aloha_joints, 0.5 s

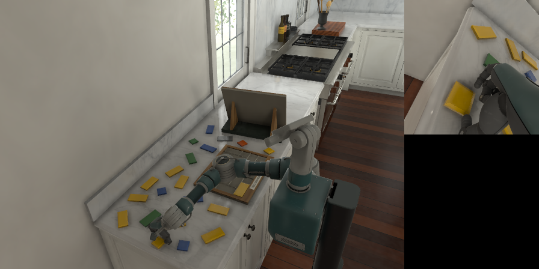R joints 79 -6 -93 77 -136 89 -85, 551 204 8, -1 0 -100, 99 -16 -1, 33, tips 15 14 109, 15 80 110, 6 43 74, -10 40 66, -21 39 59. Torso joints 714. Base. Camera -98 814 1110, 45 -70 -55, -86 -51 -6
[1.386, -0.110, -1.619, 1.341, -2.378, 1.552, -1.491, 0.34, 0.015, 0.014, 0.109, 0.015, 0.080, 0.110, 0.006, 0.043, 0.074, -0.010, 0.040, 0.066, -0.021, 0.039, 0.059, 0.714, 0.000, 0.000, 0.000]

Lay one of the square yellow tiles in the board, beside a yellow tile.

[1.369, -0.116, -1.634, 1.330, -2.394, 1.531, -1.477, 0.33, 0.016, 0.015, 0.108, 0.016, 0.078, 0.109, 0.006, 0.043, 0.074, -0.010, 0.040, 0.067, -0.021, 0.039, 0.059, 0.713, 0.000, 0.000, 0.000]
